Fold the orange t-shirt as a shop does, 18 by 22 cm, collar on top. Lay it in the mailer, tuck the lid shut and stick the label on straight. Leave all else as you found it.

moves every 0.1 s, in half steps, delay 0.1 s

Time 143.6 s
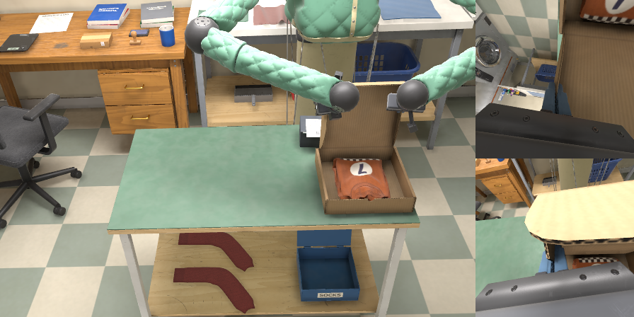C538 R566732602487570570598500519003e469669631 L628732601516569570402500522003e725668629

R503496502500492500500e526482484 L496498502501508498500e471484482
Re521490488 L498498503500506500500e478492487
L498498503
R502496504
hold
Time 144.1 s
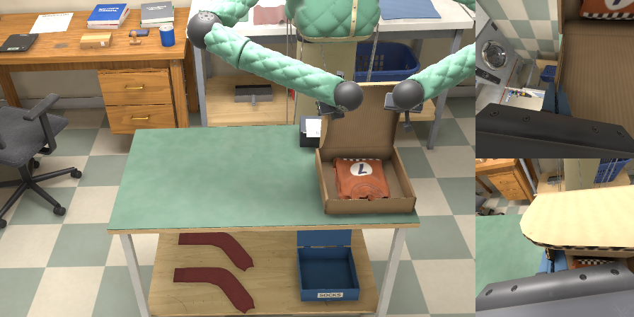C538 R566732602484570570598500522003e470666630 L628732601519569570403500526003e723665628

hold
R503496502500504500500e513498492 L499498504500494497500e487498494
R502496504500508500500e511488491 L499498504500488497500e491488496
R500496503500516500500e504480498 L502498504500482497500e500480497
R499496502500522500500 L503498502498476499500
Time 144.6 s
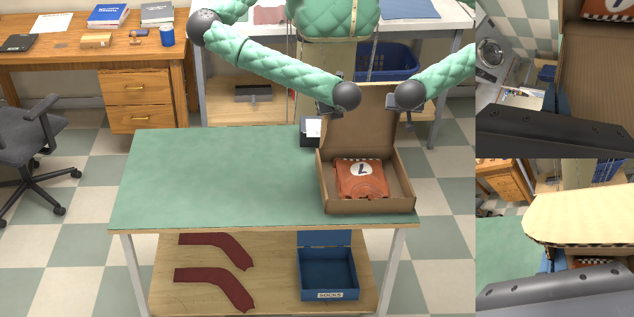C538 R566732603488570571599500516003e469662631 L628732602514569571402501519003e725661629

R496496502500530500500 L503498502500470500500
R495498504500534500500e478506514 L503498502498466499500e521510512
R495498504500536500500 L505498503498464499500
R495498504500538500500 L505498503498462499500
R495498504500536500500 L505498503500464500500e528510519
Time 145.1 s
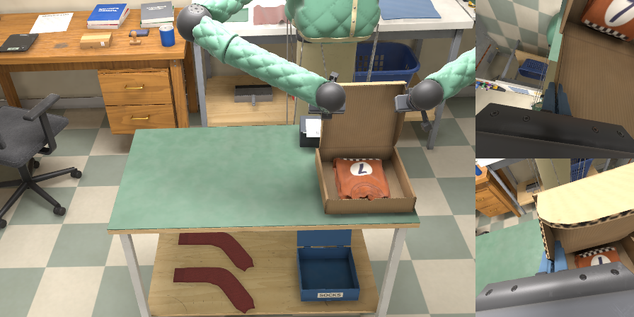C538 R564732603510570571599500486003e460662637 L630732602492570571401501489003e734662635

R495498504500536500500 L505498503500464500500
R495498504500538500500e466528528 L505498503500462500500e532520525
R495498504498536499500 L505498503500462500500
R495498504498532499500 L504498505500468500500
R497498505500526500500 L504498505500474500500
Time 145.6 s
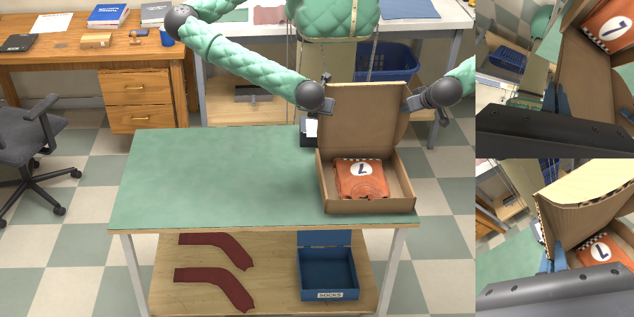C538 R563732603531570564590500456003e449665645 L632732602470570565409500458003e745663643

R498498503500520500500 L502498504501480498500
R499498504500514500500 L500498503501486498500
R500498503500508500500 L500498503500492500500
R500498503
L498498503
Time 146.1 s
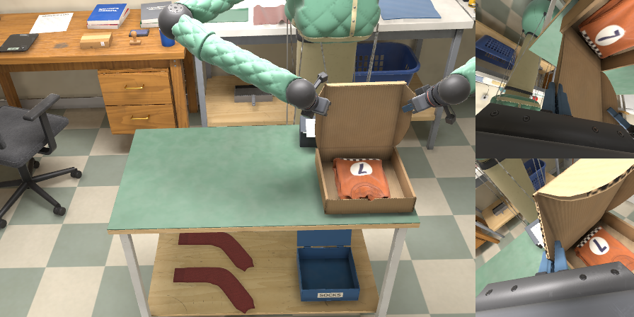C538 R562732603538570560584500446003e445665648 L633732602463569562414500448003e749664647

hold
hold
R500498503498500499531 L498498503498500499531
hold
hold
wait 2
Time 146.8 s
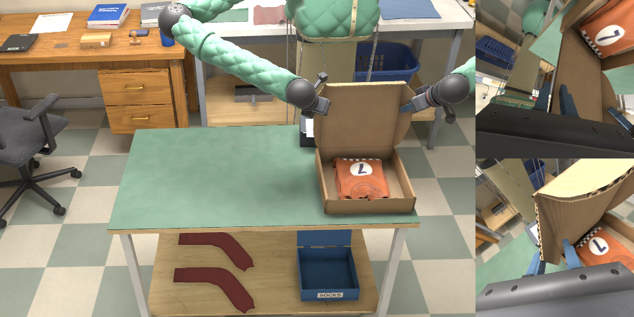C538 R562732603539570560584499446034e445665649 L632732602463570561414500448034e749664646

hold
R499496502 L500496503
R497492500 L503494500
R495488497 L503490495
R493486493 L506484492
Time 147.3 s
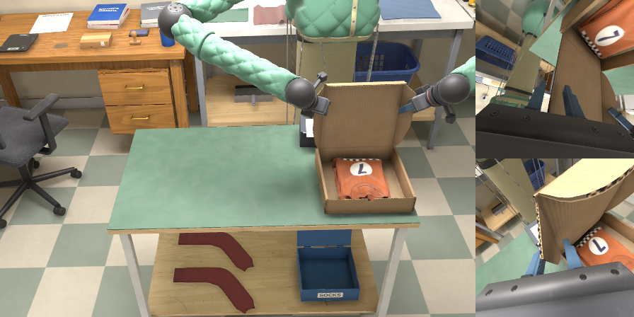C538 R562731603539570560584499446034e445665649 L633732602463570561414501448034e749664646

R491482489 L508480489
R489478485 L511476484
R488474482 L511474481
R488474482 L511474481
R487476484 L511476484
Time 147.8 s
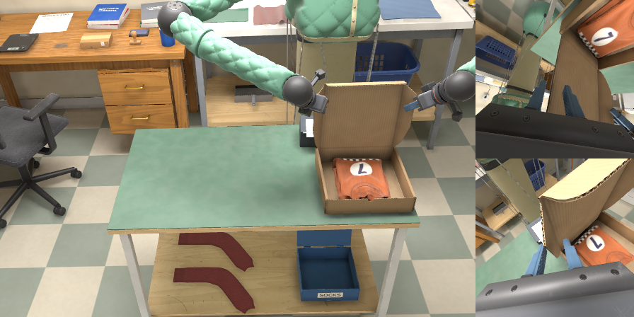C538 R559726598539570560584499446034e445663649 L635726597463570561414501448034e749662646

R488478486 L509478487
R490480490 L507482490
R493484493e515492486 L506486492
R496490495e514498488 L503490495
Re514500488
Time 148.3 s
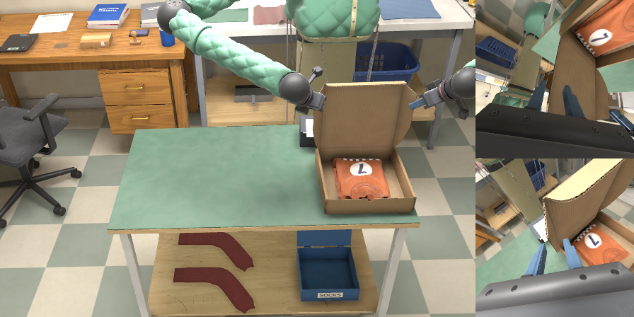C538 R557722595539570560584499446034e445661648 L637723594463570561414501448034e749660646

L500496503
hold
hold
R497496505499504502532 L502496504500496500532
R493494507500508500500 L507494505500492500500
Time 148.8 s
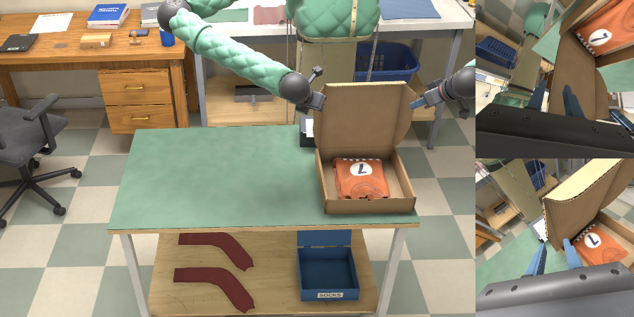C538 R557722595539570560584500445034e444660649 L638722594463570561415501447037e749660647

R489492509500512500500 L511492508500488500500
R486490510500516500500 L516490509500484500500e512496511
R483488510500522500500 L519488511500478500500
R478488514500526500500 L521488512500474500500
R475486514500530500500 L525486513502470501500
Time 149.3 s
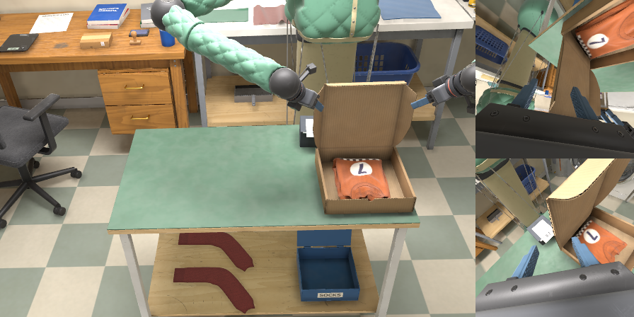C538 R552720597548570552574500432066e436660657 L642721596453570554425501434066e757659654

R474486516500534500500 L527486514502466501500
R474486516500536500500 L527486514500464500500
R477488516500534500500e467496543 L521486515500464500500
R481490513500534500500e470494543 L520488514499466502500e513494519
R484492513500536500500e470494543 L518492513499464502500e529498542
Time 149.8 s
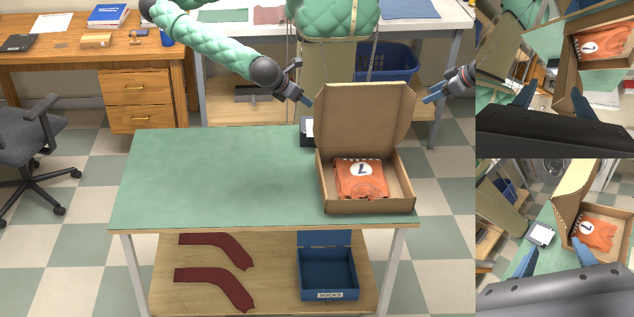C538 R546718600562570535549500413066e425658671 L648717599439569537449501414066e769657669

R487494515500536500500 L512496514499464502500
R491490513500536500500 L510492514500464500500
R495496514500536500500 L505494513500464500500
R499498512500536500500 L501498513500464500500
R501500513500536500500 L499500512500464500500
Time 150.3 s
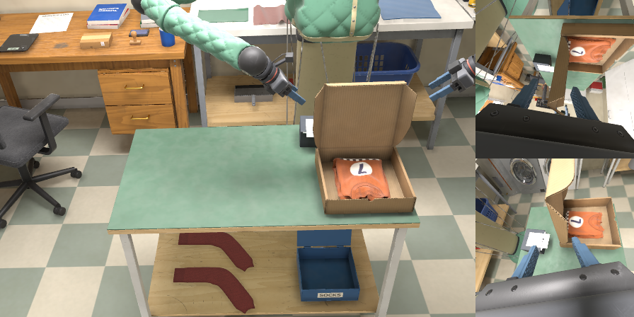C538 R544717604570570513518500402066e417657684 L650717602430569515480501402066e777657683

R501502513498534499500 L499502512500466500500
R501504513500536500500 L499504512500464500500
R504504512500534500500e491490516 L498504513498464499500
R504504512499536502500 L497504515500464497500
R504506512499536502500 L495504514501466498500
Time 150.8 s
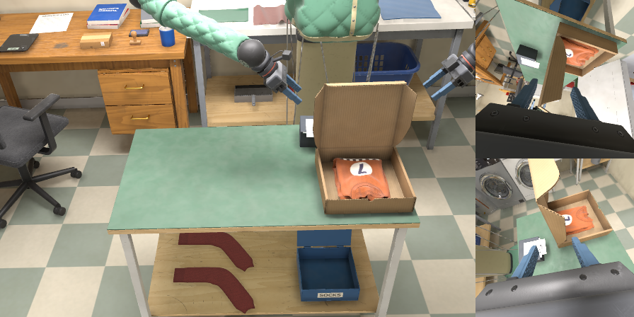C538 R545718606570571490485500401066e412655693 L650719605429570491513501401066e782656692

R504506512500536500500 L494506513500466500500
R506506512500534500500 L494506513500464500500
R509508511500536500500 L492506511500464500500e498486499
R509506511499536502500e505498493 L492508511500466500500e497490493
R509506511500536500500e506498487 L490506510498464499500
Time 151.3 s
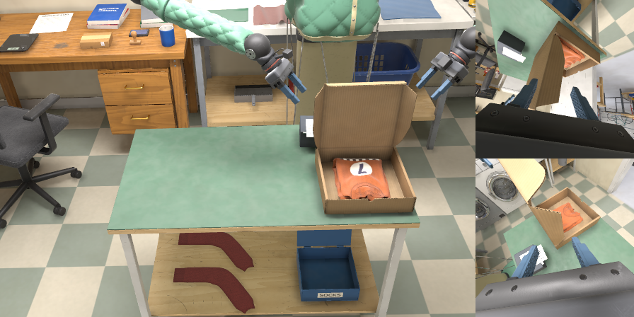C538 R547721609563571468454500411066e411654697 L648721607435570470543501410066e783653696

R512506511500536500500 L488506511501464498500
R514504508500534500500 L486504510501464498500
R514506508500534500500 L486506510500464500500
R515504506499536502500 L485502507498464499500
R517502504499536502500 L484502506498466499500
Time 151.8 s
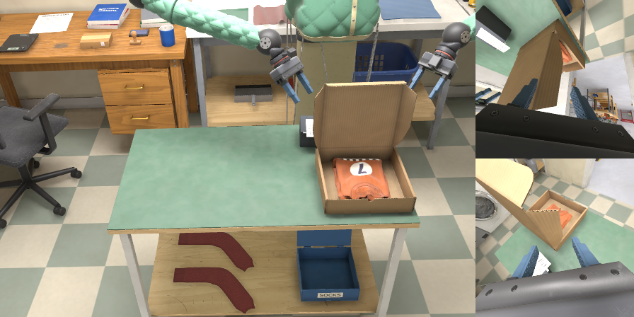C538 R550723611549571450429500430066e413658693 L644723609449571451570501428066e782656692

R518498503498532499500e521516456 L482498502500470500500
R519498501498526499500 L480498501500476500500
R528498495 L471498497500486500500e473504447
R538498490500504500500 L461496492e468496441
R537498489 L462498491
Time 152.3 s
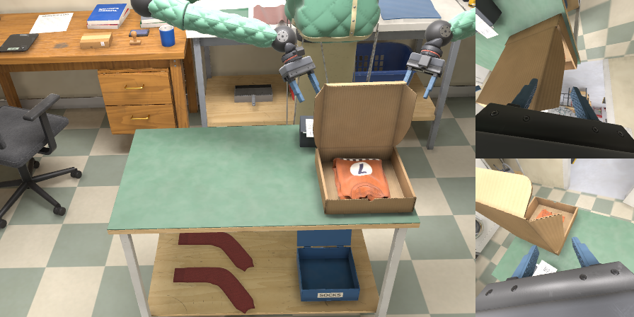C538 R557723609540571441417500444066e418660681 L637723608458571443581501442066e776659681

R529500491 L470498494
R517496497 L482496497
hold
hold
hold
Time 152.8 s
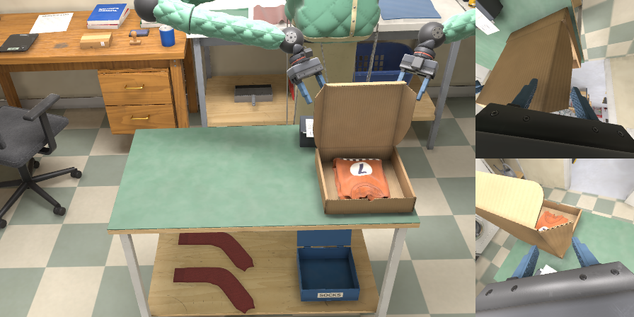C538 R561723608539571441417500444066e421661677 L633723607458571443581501441066e774660677

R502498501 L499498502
R504498498 L496498499
R508498499 L491498499
R511498498 L488498499
R511498498 L487498498
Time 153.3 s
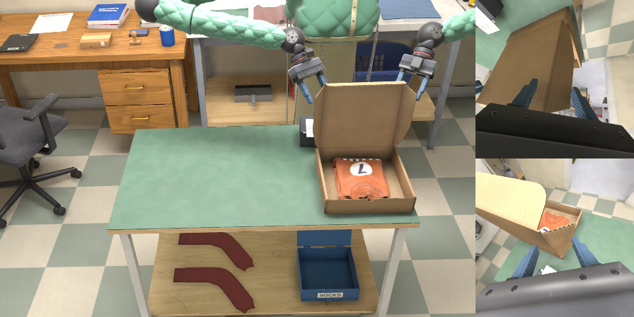C538 R563723607540571442417500444066e422662675 L632723606458571443581501441066e773660675

R514496498 L486498500
R517496497 L484498499
R517498497 L484498499
R517498497 L482498497498500499500
R515498496e517494475 L482498497
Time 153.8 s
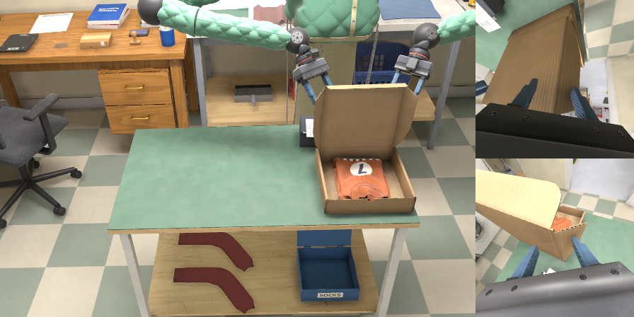C538 R567723606539571442417500444066e425663670 L628723605459571443581500441066e770661670

R517498497e517496475 L482498497
R517496497 L484496499
R514498498 L486496500
R511498498 L488498499
R509498501 L491498499
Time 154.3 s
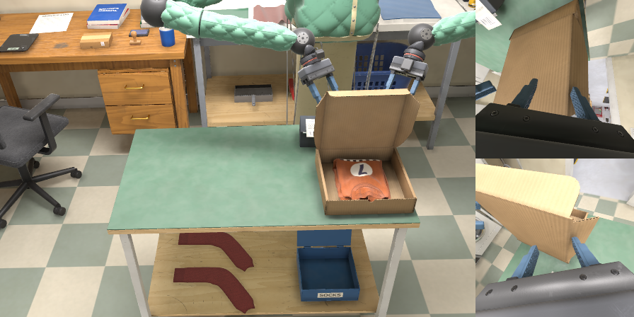C538 R571723604539571442417500444066e429662666 L624723604459571443581500442066e767661666

R506496502 L493498500
R506496502 L493496503
hold
hold
hold
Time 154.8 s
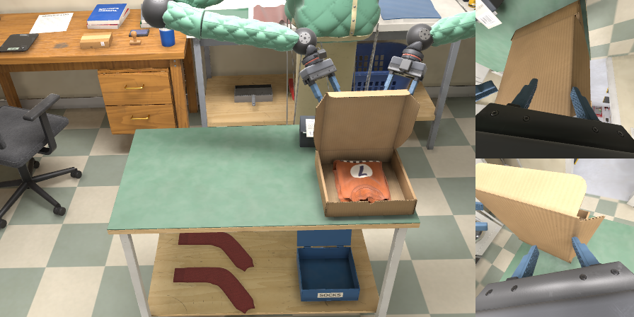C538 R572723604539571441417500444066e429662665 L623723604459571443581500442066e766661665

hold
hold
hold
R499500502
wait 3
R493496503500498500526 L506498502500500500526
R486496502501498498500 L513496502500502500500
R479494502501496498500 L520494502500504500500e513488516
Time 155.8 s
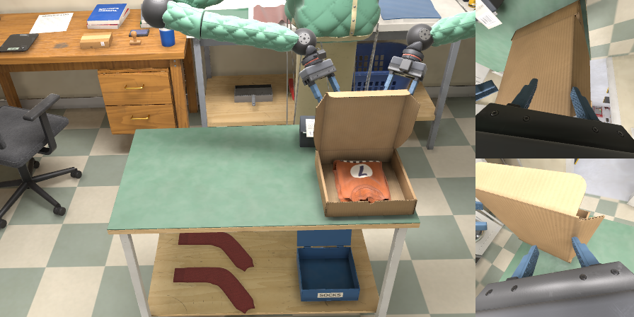C538 R570723604540571442418500443078e428662667 L624723604459571443581500441069e767661666

R474494502501494498500 L526492501502506501500
R471492499501494498500 L530494499502506501500
R470494498503492500500 L531494497502508501500
R469494495503490500500e486480524 L529494493503510502500
R473494493504490498500e485478521 L529494491503510502500
